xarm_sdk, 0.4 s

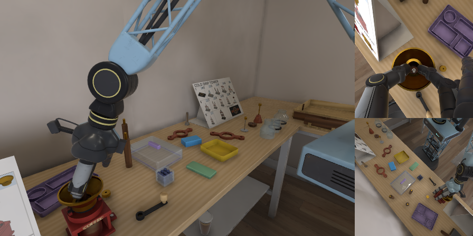R 458 676 153, 19 35 -92, 89 -46 0, 13, tips 0 -19 176, 30 111 168, 0 17 178, -30 111 168. Camera 0 687 467, 79 -51 -34, -54 -84 -1
arm.set_servo_cartesian([457.7, 676.4, 152.5, 179.9, -23.5, 62.5])
arm.set_gripper_position(71)
arm.move_thumb(0.0, -19.2, 175.7)
arm.move_index(30.3, 111.1, 167.9)
arm.move_middle(0.0, 16.9, 177.8)
arm.move_ring(-30.3, 110.5, 168.1)

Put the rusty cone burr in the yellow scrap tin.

arm.set_servo_cartesian([457.8, 675.8, 191.8, 179.9, -23.5, 62.5])
arm.set_gripper_position(0)
arm.move_thumb(0.0, -12.1, 173.5)
arm.move_index(30.3, 103.3, 173.1)
arm.move_middle(0.0, 6.1, 173.6)
arm.move_ring(-30.3, 98.0, 174.7)
